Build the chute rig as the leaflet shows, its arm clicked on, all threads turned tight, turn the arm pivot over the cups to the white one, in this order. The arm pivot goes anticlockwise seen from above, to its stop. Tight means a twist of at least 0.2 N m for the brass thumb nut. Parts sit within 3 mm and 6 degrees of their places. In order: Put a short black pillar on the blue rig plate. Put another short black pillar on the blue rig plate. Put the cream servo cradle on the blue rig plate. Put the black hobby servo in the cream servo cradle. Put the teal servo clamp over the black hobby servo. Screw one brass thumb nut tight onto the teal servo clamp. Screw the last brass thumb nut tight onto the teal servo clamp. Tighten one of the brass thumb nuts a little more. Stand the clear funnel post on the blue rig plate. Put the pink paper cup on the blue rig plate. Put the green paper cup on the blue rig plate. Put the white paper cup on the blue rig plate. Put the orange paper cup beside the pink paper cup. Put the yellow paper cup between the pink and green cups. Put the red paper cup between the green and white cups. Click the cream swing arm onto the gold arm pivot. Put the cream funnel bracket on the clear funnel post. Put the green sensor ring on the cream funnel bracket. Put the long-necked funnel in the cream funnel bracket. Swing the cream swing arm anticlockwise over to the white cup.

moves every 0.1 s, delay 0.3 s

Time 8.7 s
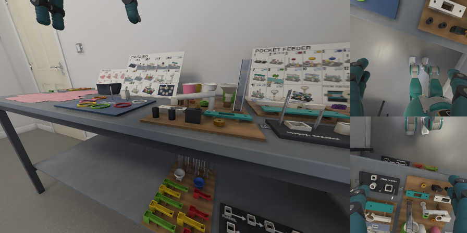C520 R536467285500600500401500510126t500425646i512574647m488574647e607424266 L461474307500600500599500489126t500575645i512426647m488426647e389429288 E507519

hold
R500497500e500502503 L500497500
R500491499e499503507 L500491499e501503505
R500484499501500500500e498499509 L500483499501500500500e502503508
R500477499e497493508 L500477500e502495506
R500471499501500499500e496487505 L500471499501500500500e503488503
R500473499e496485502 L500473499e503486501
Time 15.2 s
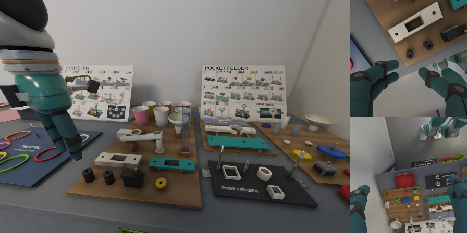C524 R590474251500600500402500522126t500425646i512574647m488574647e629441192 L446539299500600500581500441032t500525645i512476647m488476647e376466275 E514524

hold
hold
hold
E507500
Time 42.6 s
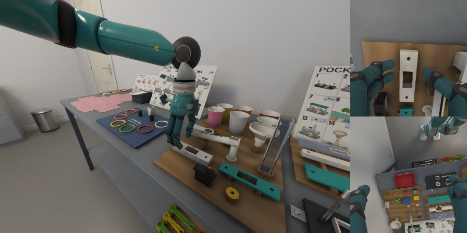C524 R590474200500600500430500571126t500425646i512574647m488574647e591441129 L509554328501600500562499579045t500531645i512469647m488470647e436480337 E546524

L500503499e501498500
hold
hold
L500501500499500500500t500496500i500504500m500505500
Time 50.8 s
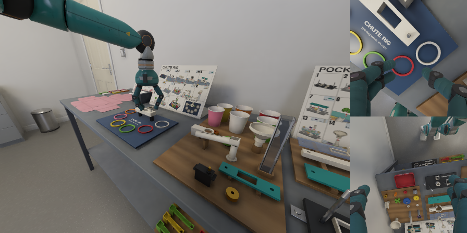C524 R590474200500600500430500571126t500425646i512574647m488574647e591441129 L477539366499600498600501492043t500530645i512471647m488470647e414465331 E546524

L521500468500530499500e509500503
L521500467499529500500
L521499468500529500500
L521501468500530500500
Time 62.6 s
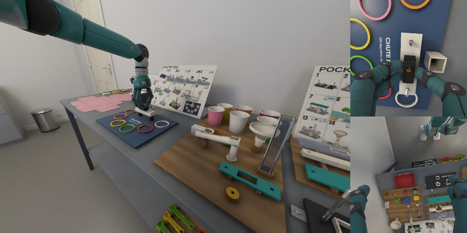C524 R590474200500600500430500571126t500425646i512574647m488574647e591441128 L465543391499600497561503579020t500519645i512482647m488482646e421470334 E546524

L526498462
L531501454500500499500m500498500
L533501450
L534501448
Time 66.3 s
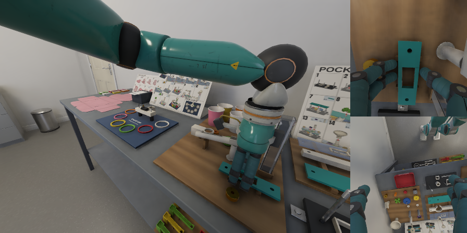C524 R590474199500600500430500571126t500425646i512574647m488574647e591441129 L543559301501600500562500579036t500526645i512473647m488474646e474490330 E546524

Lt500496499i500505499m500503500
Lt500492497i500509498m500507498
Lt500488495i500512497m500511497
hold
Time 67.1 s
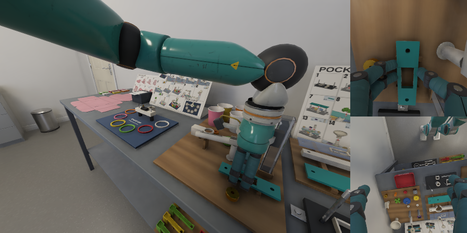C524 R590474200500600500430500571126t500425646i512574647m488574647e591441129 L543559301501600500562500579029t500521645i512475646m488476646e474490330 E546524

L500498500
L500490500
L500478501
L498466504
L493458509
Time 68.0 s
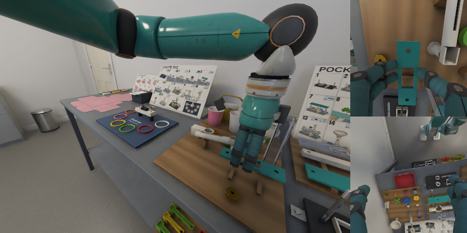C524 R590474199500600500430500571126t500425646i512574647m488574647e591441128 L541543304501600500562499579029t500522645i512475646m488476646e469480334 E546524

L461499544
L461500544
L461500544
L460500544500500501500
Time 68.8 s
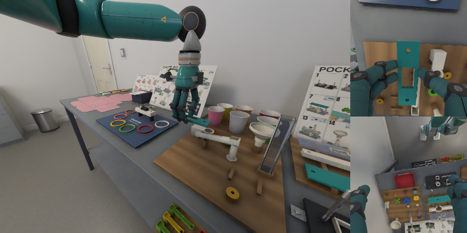C524 R590474200500600500430500571126t500425646i512574647m488574647e591441128 L508536342501600499562500579029t500522645i512475646m488476646e431470337 E546524

L460500544
L460500544500500501500
L461499544
L462499544
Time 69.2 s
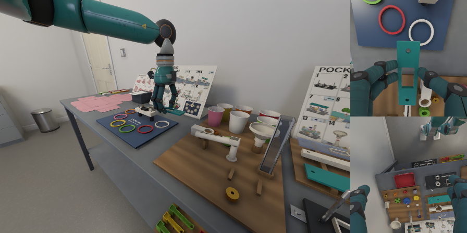C524 R590474199500600500430500571126t500425646i512574647m488574647e591441128 L490536361501600499562500578029t500522645i512475646m488476646e420466334 E546524

L464500541
L467501536i500508498
L474502529500501500500t500488496i500509498m500511497
L481505521t500486495i500510497m500512496
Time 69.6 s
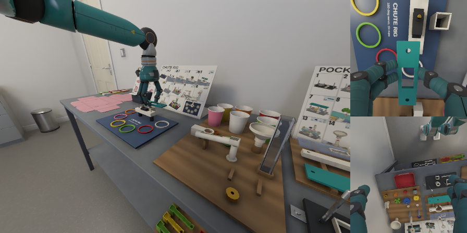C524 R590474199500600500430500571126t500425646i512574647m488574647e591441128 L473536381501600498562501578029t500522645i512475646m488476646e417466333 E546524

L489510512500500501500t500488496i500509498m500511497
L495514505t500490497i500507499m500509498
L499510501
L500503500
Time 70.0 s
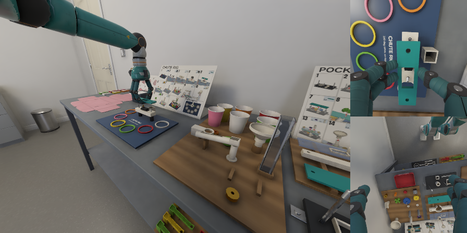C524 R590474200500600500430500571126t500425646i512574647m488574647e591441128 L463538393502600498563501578029t500522645i512476646m488477646e419469333 E546524

L500500500m500510497
hold
hold
L501502500500502500500
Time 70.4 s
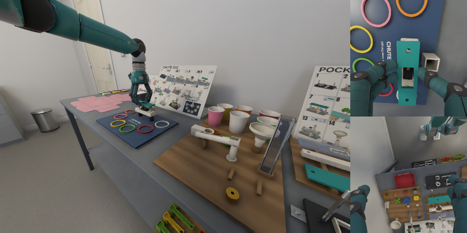C524 R590474199500600500430500571126t500425646i512574647m488574647e591441128 L463541393501600498563501578029t500522645i512475647m488476646e420470334 E546524

L501504500501503501500
L500505500
L500506500
L500506500
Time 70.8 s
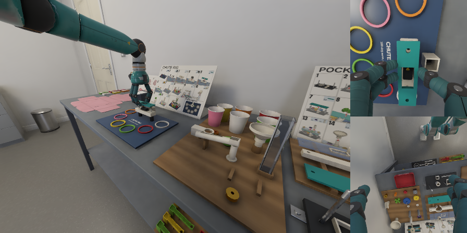C524 R590474200500600500430500571126t500425646i512574647m488574647e591441128 L463542393500600499564501576029t500522645i512475647m488476646e420471334 E546524

L500506500
L500505500
L500505500
L500506500
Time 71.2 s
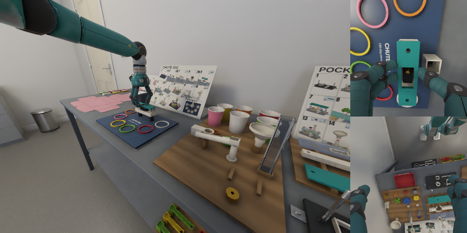C524 R590474200500600500430500571126t500425646i512574647m488574647e591441128 L463545393500600499565501576029t500522645i512475647m488476646e420472334 E546524

L500506500
L500505500
L500505500
hold
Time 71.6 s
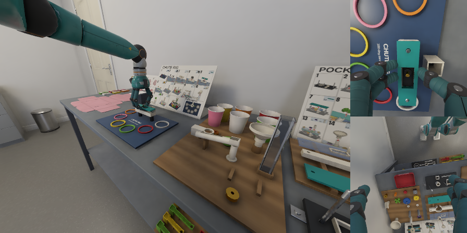C524 R590474200500600500430500571126t500425646i512574647m488574647e591441128 L463547393500600499565501576029t500522645i512475647m488476646e421473334 E546524

hold
L500500500t500493498i500506498m500507498
L500499500t500498500i500502500m500502500
Lt500501500i500499500m500499500
L501497500t500502500i500497500m500497500
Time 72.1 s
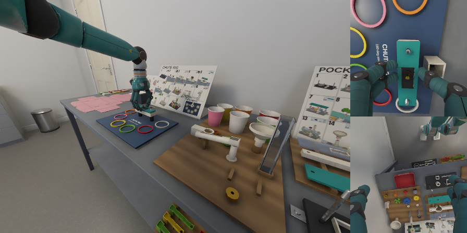C524 R590474200500600500430500571126t500425646i512574647m488574647e591441129 L463549393500600499565501576029t500522645i512475647m488476646e421474334 E546524

L501488499t500503500i500496500m500496500
L502479497500499500500t500505500i500495500m500496500
L509481488500497500500t500505500i500497500
L517488476500494500500t500504500
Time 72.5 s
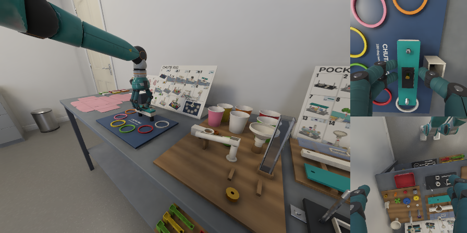C524 R590474200500600500430500571126t500425646i512574647m488574647e591441128 L463547393500600499565501576034t500525646i512474647m488474646e420472334 E546524

L524495465500491500500
L530498456500489500500
L534500451499488499500e498492499
L535500450499487499500
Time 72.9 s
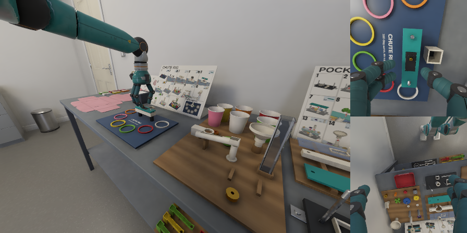C524 R590474200500600500430500571126t500425646i512574647m488574647e591441128 L468540386500600500559500580042t500530646i512470647m488471646e417468332 E546524

L536500450500487499500
L536500450500487499500
L535500450499487500500
L535500449499487500500
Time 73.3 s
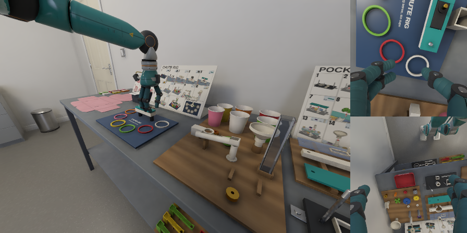C524 R590474200500600500430500571126t500425646i512574647m488574647e591441129 L483540364500600499543500590042t500530646i512470647m488471646e417466333 E546524

L535500449500487499500
L535500450500487499500
L535500450499487500500e536511507
L535500450499487500500e541511506
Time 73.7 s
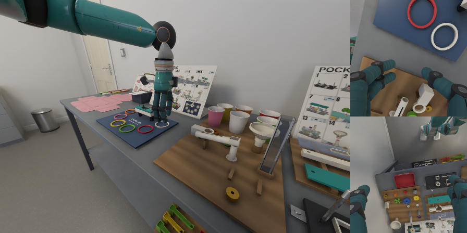C524 R590474200500600500430500571126t500425646i512574647m488574647e591441129 L498540341500600500525500597042t500530646i512470647m488471646e425470335 E546524

L535500450500487500500e545514504
L535501449500487500500e548515501
L535500451500487499500e550513496
L533502453499488499500
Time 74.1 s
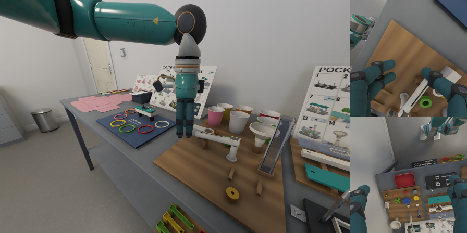C524 R590474200500600500430500571126t500425646i512574647m488574647e591441129 L513540319500600500506500600042t500530646i512470647m488471646e443476338 E546524

L528513459499489500500
L521523468500491500500
L512526482
L504523493
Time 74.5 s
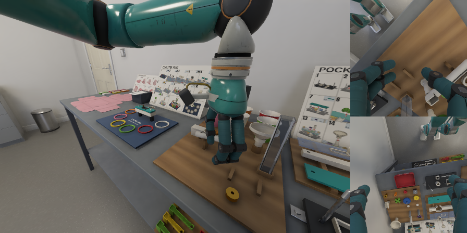C524 R590474199500600500430500571126t500425646i512574647m488574647e591441128 L528541298500600500487500599042t500530646i512470647m488471646e465482335 E546524

L501514499
hold
hold
hold
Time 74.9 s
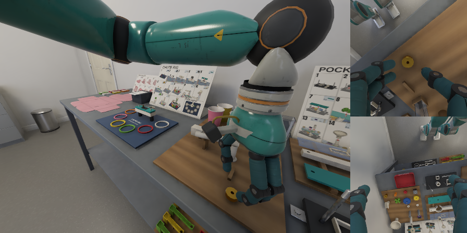C524 R590474200500600500430500571126t500425646i512574647m488574647e591441129 L532551291500600500481500598042t500530646i512470647m488471646e470489332 E546524

L500508501500499500500t500497500i500502500m500502500
L500517501t500494499i500505499m500504500
L499519500t500498500i500502500m500502500
L499516500t500501500m500500501
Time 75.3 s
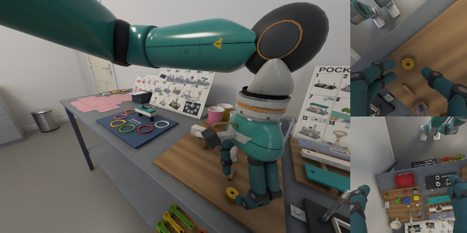C524 R590474199500600500430500571126t500425646i512574647m488574647e591441128 L533553291500600500481500598042t500530646i512470647m488471646e470490332 E546524

L500509500i500499500m500499500
Lm500499500
hold
L500501500
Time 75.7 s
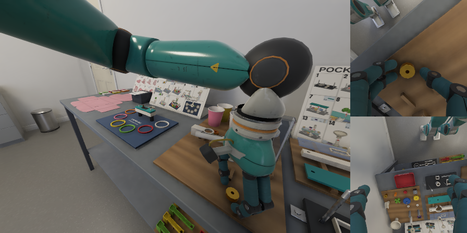C524 R590474200500600500430500571126t500425646i512574647m488574647e591441128 L532560291500600500481500598038t500528645i512473647m488473647e469493331 E546524

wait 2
Lt500495500i500505500m500505500
hold
Lt500495500
Lt500495500i500505500m500505500
Lt500495500i500504500m500505500
Lt500495500i500504500m500505500
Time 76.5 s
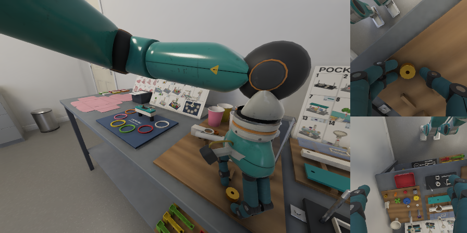C524 R590474200500600500430500571126t500425646i512574647m488574647e591441129 L533560291500600500481500598032t500525645i512476646m488476647e469493331 E546524

Lt500495500i500504500m500505500
Lt500495500i500504500m500505500
Lt500498500i500504500m500505500
Li500500501m500501500
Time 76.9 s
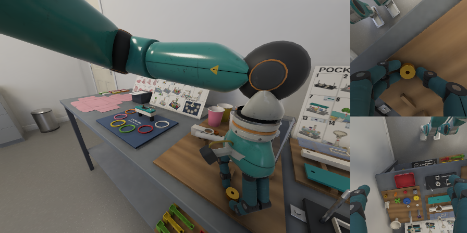C524 R590474200500600500430500571126t500425646i512574647m488574647e591441129 L533560291500600500481500598022t500519645i512480646m488481646e469493331 E546524

Lt500495498i500503499m500503499
Lt500491497i500505498m500506498
Lt500488495i500508497m500509497
hold
Lt500489496i500508497m500510497
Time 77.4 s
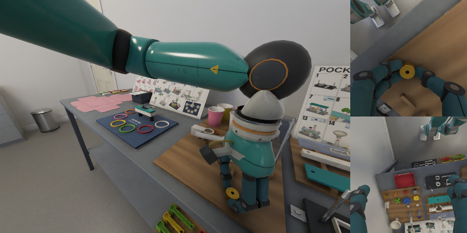C524 R590474200500600500430500571126t500425646i512574647m488574647e591441129 L533560291500600500481500598019t500518646i512482647m488482647e469493331 E546524

hold
hold
L499490502
L497480505500498500500
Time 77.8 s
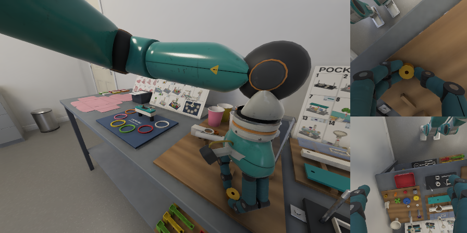C524 R590474200500600500430500571126t500425646i512574647m488574647e591441129 L533560291500600500481500598017t500516645i512483646m488482647e469493331 E546524

L491478514500493500500
L482483524500489500500
L475488534499485500500e462484512
L470492541499481500500e455483510
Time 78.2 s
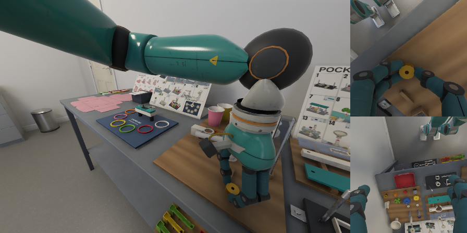C524 R590474199500600500430500571126t500425646i512574647m488574647e591441128 L531554293500600500478500598017t500517645i512483646m488483647e466489333 E546524

L466493545499478500500e451483507
L465493548500477500500
L464494549500477500500
L464492549500478500500
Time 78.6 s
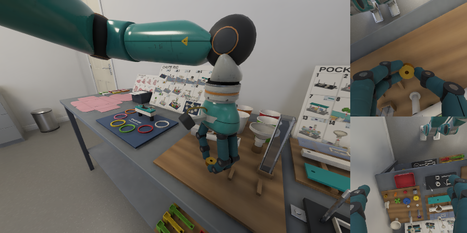C524 R590474200500600500430500571126t500425646i512574647m488574647e591441128 L520549309501600499454501589017t500517645i512483646m488483647e447482337 E546524

L464493549500478500500
L464493549500477500500
L464493549500477500500
L464493549500477500500
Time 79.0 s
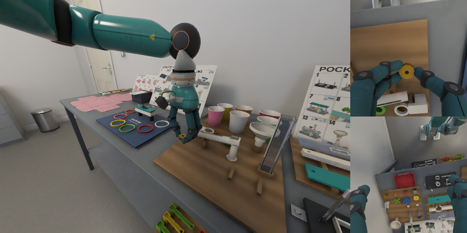C524 R590474199500600500430500571126t500425646i512574647m488574647e591441128 L504546330502600499426502568017t500517645i512483646m488483647e427474336 E546524

L464493549500477500500
L464493549500478500500
L464493548500478500500
L464493548500477500500
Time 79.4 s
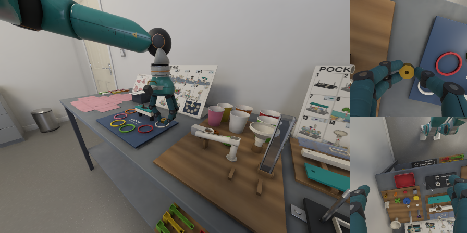C524 R590474200500600500430500571126t500425646i512574647m488574647e591441128 L488543352502600499407503537017t500517645i512483646m488483647e415467332 E546524

L464493549501477500500
L464493548501478500500e501497500
L467493545501479500500
L470494541501481500500
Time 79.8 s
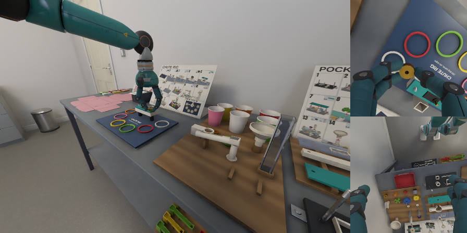C524 R590474199500600500430500571126t500425646i512574647m488574647e591441129 L473540374504600499400504503017t500517645i512483646m488483647e412465330 E546524

L476498532500484500500
L483500524501488500500
L491508514501494500500
L496514506501498500500
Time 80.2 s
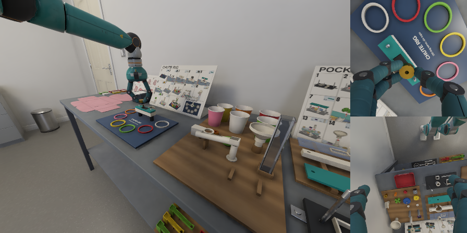C524 R590474200500600500430500571126t500425646i512574647m488574647e591441129 L459537393504600500404504473017t500517645i512483646m488483647e415467332 E546524

L499511501
L499503500
hold
hold
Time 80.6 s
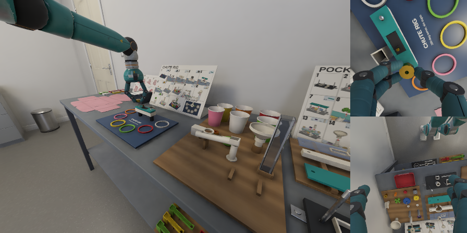C524 R590474200500600500430500571126t500425646i512574647m488574647e591441129 L455541399505600501407505464017t500517645i512483646m488483647e417470333 E546524

hold
L500502500
L500503500
L500504500
L500505500
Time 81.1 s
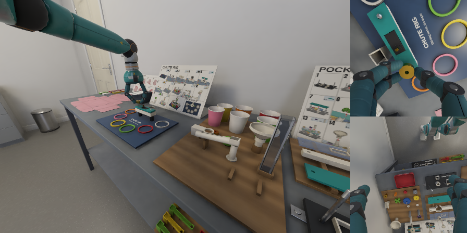C524 R590474200500600500430500571126t500425646i512574647m488574647e591441129 L455541399505600501407505465017t500517645i512483646m488483647e417470333 E546524

L500506500
L500506500
L500506500
hold
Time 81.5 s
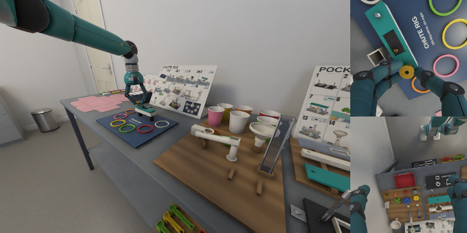C524 R590474200500600500430500571126t500425646i512574647m488574647e591441129 L455543399505600501407505464017t500517645i512483646m488483647e417471333 E546524

L500500500
hold
L500500500
hold
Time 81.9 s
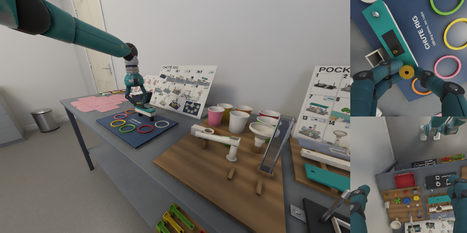C524 R590474199500600500430500571126t500425646i512574647m488574647e591441129 L455545399505600502407505464016t500516645i512483646m488483647e417472333 E546524

hold
hold
L500500500500513501500
L500500500499529502500
L500500500499542502500
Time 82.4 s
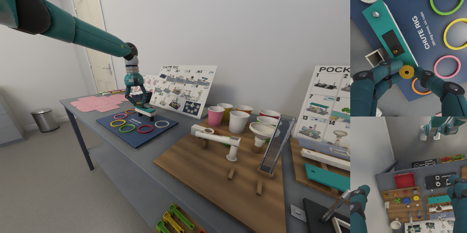C524 R590474200500600500430500571126t500425646i512574647m488574647e591441129 L455544399505600501407505464017t500517645i512483646m488483647e417471333 E546524

L500500500500550502500
L501500500500553501500
L500500500500554501500
L500501500500554501500
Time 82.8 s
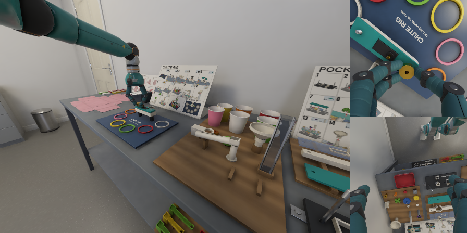C524 R590474200500600500430500571126t500425646i512574647m488574647e591441128 L455544399502600500403502522017t500517645i512483646m488483647e419472333 E546524

L500501499500554500500
L500500499500555500500
L500500499500555500500
L500501499500554500500
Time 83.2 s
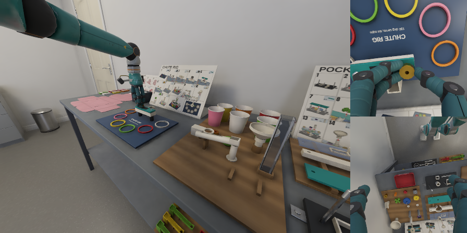C524 R590474199500600500430500571126t500425646i512574647m488574647e591441128 L455544399502600500450501587017t500517645i512483646m488483647e420473334 E546524

L500501499501554501500
L500500499501554501500
L499500499500554500500
L499501499500555500500
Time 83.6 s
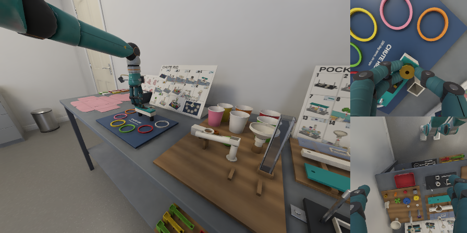C524 R590474199500600500430500571126t500425646i512574647m488574647e591441128 L456544399502600500531499595017t500517646i512483646m488484647e420474334 E546524

L499500499500555501500
L499500499500554501500
L499500499500554500500
L499500499500554500500
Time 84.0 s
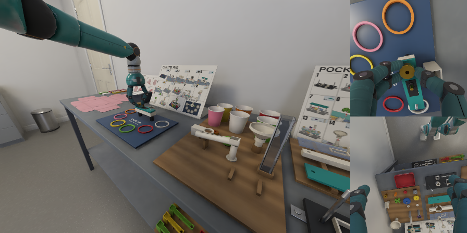C524 R590474199500600500430500571126t500425646i512574647m488574647e591441128 L456544399502600500591498541017t500517646i512483646m488484647e419474334 E546524

L499500500501554500500
L499500500501555500500
L499500500500555500500
L499500500500554500500
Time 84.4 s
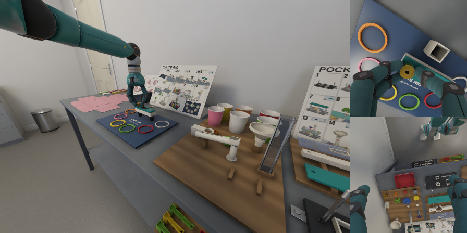C524 R590474200500600500430500571126t500425646i512574647m488574647e591441129 L456545398502600500592498461017t500517646i512483646m488484647e419474333 E546524

L499500500500554500500
L499500500500554500500
L499501500500553500500
L499500500500545500500
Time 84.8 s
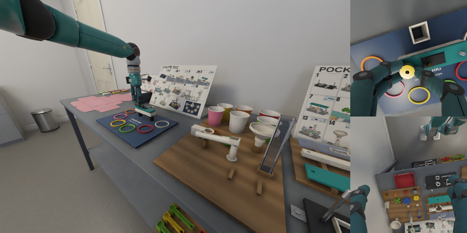C524 R590474200500600500430500571126t500425646i512574647m488574647e591441129 L456545398502600500534499406017t500517646i512483646m488484647e419475333 E546524

L500500500500535500500
L500500500500520500500
hold
hold
